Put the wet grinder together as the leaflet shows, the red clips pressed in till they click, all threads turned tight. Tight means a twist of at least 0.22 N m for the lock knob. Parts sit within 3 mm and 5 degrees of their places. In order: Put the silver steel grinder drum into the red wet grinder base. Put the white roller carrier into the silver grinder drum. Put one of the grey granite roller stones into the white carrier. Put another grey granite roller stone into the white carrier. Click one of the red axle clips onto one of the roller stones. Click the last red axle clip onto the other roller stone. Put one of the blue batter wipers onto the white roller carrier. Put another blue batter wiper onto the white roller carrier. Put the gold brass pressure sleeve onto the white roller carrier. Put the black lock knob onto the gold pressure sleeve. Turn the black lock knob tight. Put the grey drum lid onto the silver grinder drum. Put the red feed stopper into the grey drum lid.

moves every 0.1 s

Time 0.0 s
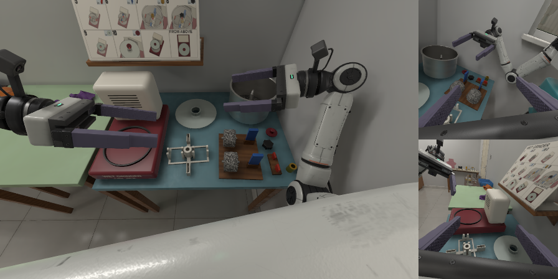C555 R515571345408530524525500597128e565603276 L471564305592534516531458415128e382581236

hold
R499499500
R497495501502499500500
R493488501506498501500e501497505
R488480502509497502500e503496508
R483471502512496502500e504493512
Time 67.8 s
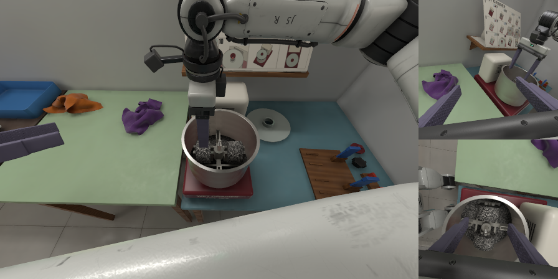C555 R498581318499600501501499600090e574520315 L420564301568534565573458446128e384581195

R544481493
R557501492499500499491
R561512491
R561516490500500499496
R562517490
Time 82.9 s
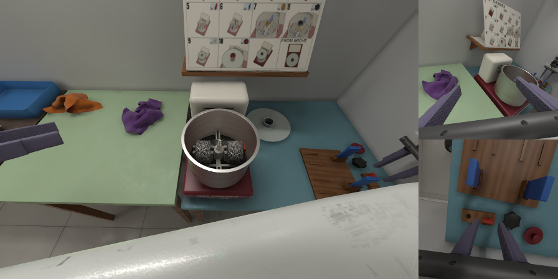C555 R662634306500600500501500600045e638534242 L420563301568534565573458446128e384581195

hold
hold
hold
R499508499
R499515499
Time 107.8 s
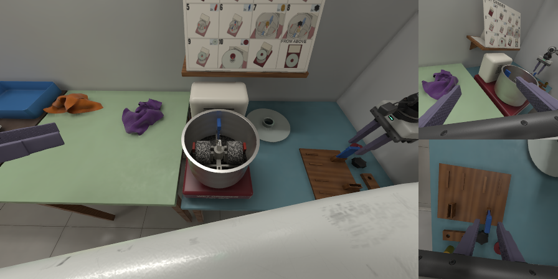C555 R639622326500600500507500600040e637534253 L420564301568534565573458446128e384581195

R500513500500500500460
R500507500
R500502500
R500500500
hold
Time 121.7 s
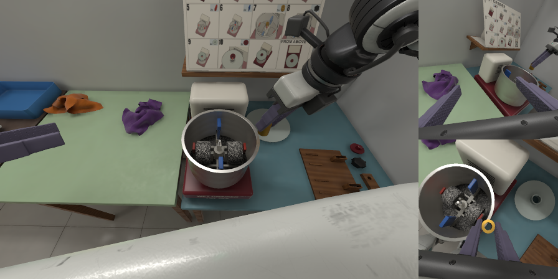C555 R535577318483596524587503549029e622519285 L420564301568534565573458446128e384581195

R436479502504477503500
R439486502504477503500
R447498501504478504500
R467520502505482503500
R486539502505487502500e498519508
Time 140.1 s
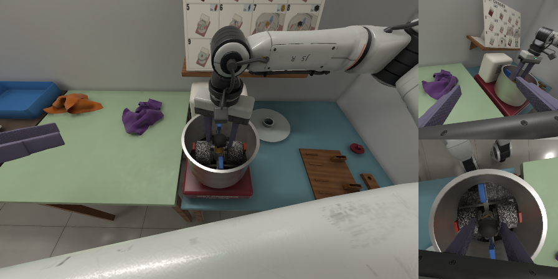C555 R508598318500600500402500520057e584531314 L420564301568534565573458446128e384581195

R500500500500442500500e500499500
R501500500500443500500
R500499500500447500460
R500500500500467500460
R500500500500489500460
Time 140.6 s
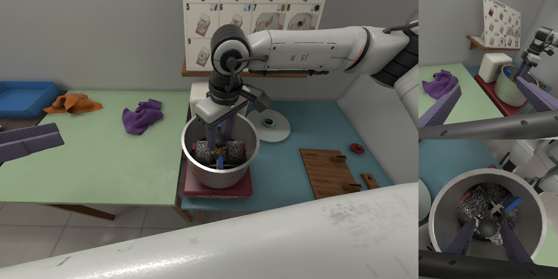C555 R509598318500600499424499435057e584531314 L420564301568534565573458446128e384581195

hold
R500500500500500500460
R500500500500500500490
R500500500500500500490
R500500500500500500490
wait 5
R500500500500524500500
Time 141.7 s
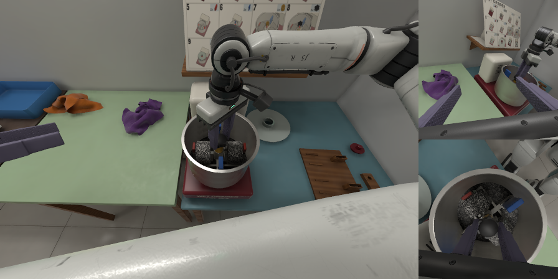C555 R509598318500600499427499432043e584531314 L420564301568534565573458446128e384581195

R500500500500548500500
R500500500500557500500
R499500500500557500500e498495500
R499500500500557500500
R499500500500557500500
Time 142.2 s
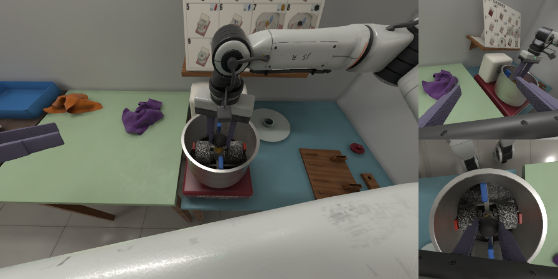C555 R509598318499600500407499536043e584530314 L420564301568534565573458446128e384581195

R499500500500557499500
R499500500500558500500
R499500500500558500500
R499500500500557500500e499494500
R499500500500557500500
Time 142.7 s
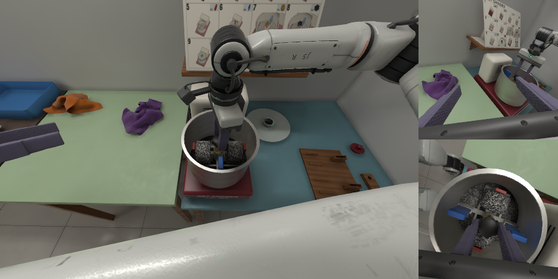C555 R508598318500600501489499599043e584529314 L420564301568534565573458446128e384581195

R499500500500557500500
R499500500500557500500
R499500500500558500500
R499500500500558500500
R499500500500557500500
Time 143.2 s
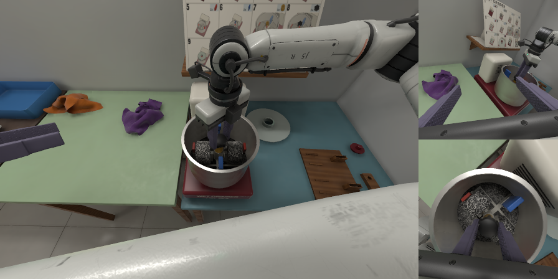C555 R509598318501600501583499556043e583528314 L420564301568534565573458446128e384581195

R499500500500557500500e498495500
R499500500500557500500
R499500500500557500500
R500500500500558500500
R500500500500558500500
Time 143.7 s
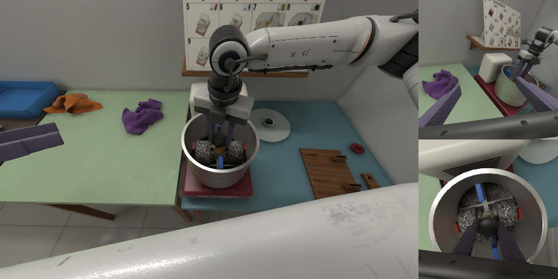C555 R509598318501600500588499452043e583526314 L420564301568534565573458446128e384581195

R500500500500557500500e500494499
R500500500500557500500
R500500500500553500514
R500500500500533500500
R500500500500512500500
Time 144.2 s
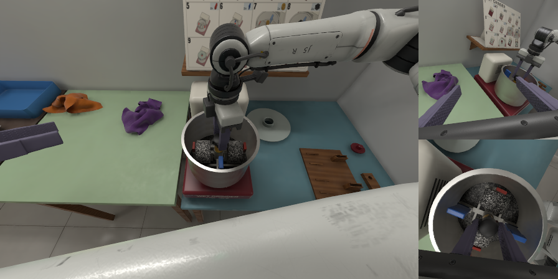C555 R509598318501600500523500403055e583524314 L420563301568534565573458446128e384581195

hold
hold
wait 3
R500501500
hold
hold
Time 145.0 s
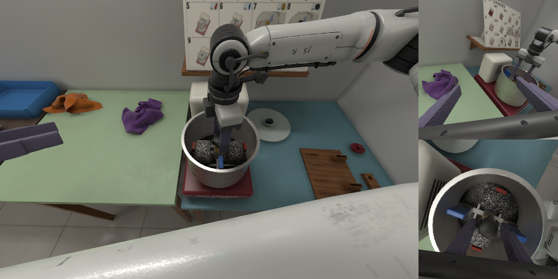C555 R509598318501600500523499403057e583524314 L420563301568534565573458446128e384581195

hold
R500500500500476500500
R500500500500451500500
R500500500500443500500
R500500500500443500500
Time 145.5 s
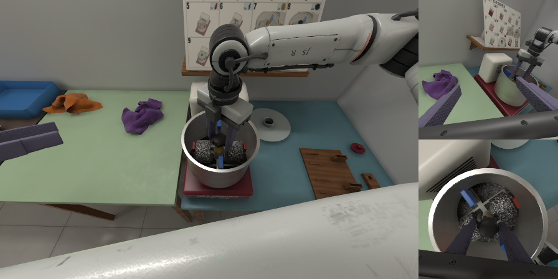C555 R509598318501600500579499439057e583526314 L420563301568534565573458446128e384581195

R500500500500443500500e501499500
R500500500500443500500
R500500500500443500500
R500500500500443500500
R500500500500443500500
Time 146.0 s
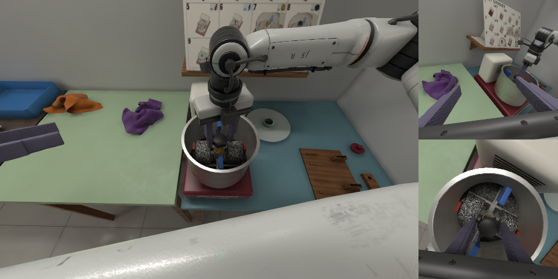C555 R509598318501600501591499542057e583527314 L420564301568534565573458446128e384581195

R500500500500443500500
R500500500500443500500
R500500500500443500500e500501500
R500500500500443500500
R500500500500442500500
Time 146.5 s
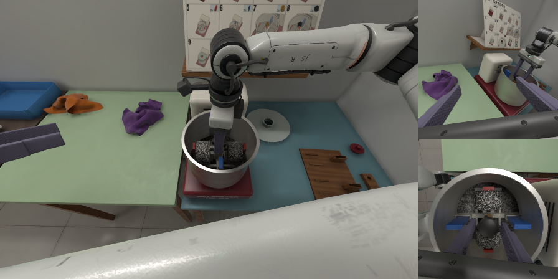C555 R509599318500600501505499600057e584529314 L420564301568534565573458446128e384581195

R500500500499442500500
R500500500499443500500
R500500500500443500500e499500500
R500500500500443500500
R500500500500443500500
